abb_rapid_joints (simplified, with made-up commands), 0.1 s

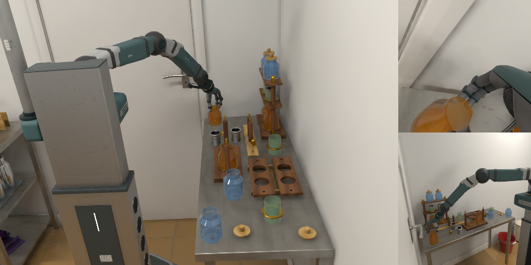R joints 35 80 56 8 0, 667 -408 97, 0 0 -100, 82 -58 0, 47, tips 15 14 124, 24 77 126, 6 75 126. Torso joints 781. Base. Camera -1188 -505 847, 90 9 -43, 6 -99 -9
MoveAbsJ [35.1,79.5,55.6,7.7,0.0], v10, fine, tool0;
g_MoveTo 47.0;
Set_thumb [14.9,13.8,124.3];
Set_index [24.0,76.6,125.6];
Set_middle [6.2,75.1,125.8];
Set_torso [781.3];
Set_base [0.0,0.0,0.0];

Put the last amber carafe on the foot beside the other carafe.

g_MoveTo 30.1;
Set_thumb [15.8,29.3,122.2];
Set_index [23.0,69.9,124.6];
Set_middle [6.2,70.7,123.8];
